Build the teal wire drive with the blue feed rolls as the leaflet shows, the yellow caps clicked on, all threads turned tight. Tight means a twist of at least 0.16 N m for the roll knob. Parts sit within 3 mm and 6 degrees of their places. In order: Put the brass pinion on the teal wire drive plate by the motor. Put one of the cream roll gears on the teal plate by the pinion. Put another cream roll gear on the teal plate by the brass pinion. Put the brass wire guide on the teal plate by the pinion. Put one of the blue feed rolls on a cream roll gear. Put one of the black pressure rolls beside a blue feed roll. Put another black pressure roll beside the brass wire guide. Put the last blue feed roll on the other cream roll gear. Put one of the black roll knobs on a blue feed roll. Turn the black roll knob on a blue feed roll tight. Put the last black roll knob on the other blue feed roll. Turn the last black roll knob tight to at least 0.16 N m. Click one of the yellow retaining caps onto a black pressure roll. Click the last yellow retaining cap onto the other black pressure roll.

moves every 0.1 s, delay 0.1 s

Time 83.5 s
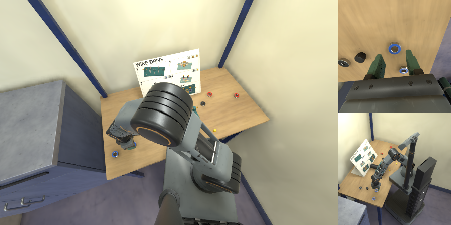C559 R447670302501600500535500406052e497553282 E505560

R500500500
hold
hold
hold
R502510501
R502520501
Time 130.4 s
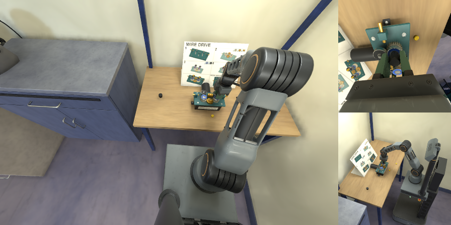C559 R576652371500600500490500401026e557549307 E505560

R500501500501554500500
R500501500500553500500
R500501500500554500500
R500501500500554500500
R500501500500551500510
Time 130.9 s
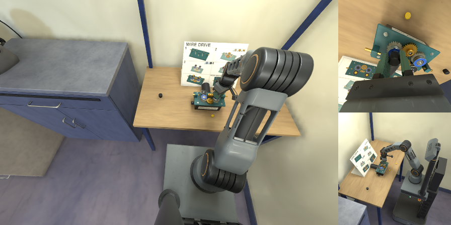C559 R576652371500600500409500458026e557549307 E505560

R500501500500534500509
R500501500500516500500
hold
hold
hold
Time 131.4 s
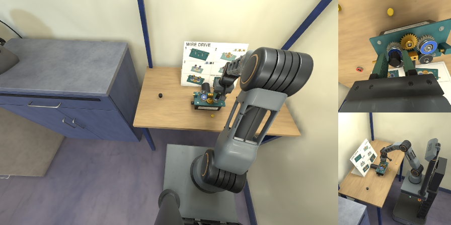C559 R575652371500600499401500510035e557549307 E505560

hold
hold
R500499500501477500500
R500499500501454500500
R500500500500447500500
R500501500500445500500
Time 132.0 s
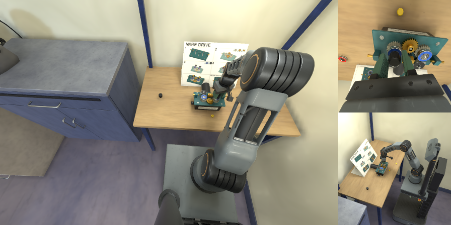C559 R575652371500600500406500466035e557548307 E505560

R500500500500445500500
R500500500500445499500
R500500500500446499500
R500500500500446500500
R500500500500445500500
